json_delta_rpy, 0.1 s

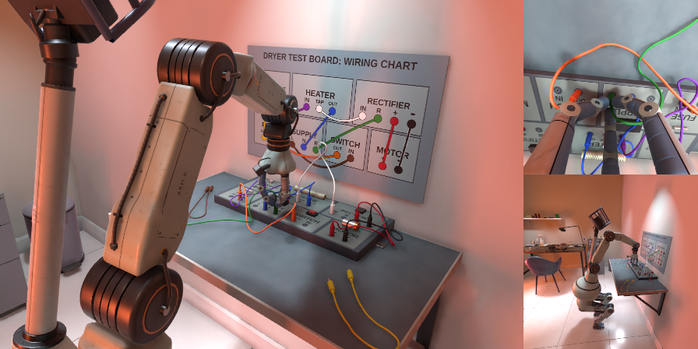R 476 96 65, -1 0 -100, 40 92 -1, 6, tips 0 -11 146, 10 5 146, -10 5 146. Base. Camera -260 -480 505, 71 61 -36, 65 -76 1

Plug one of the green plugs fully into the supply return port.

{"arm": {"position": {"x": 0.0, "y": -0.1, "z": 1.3}, "grip": 0.16}}
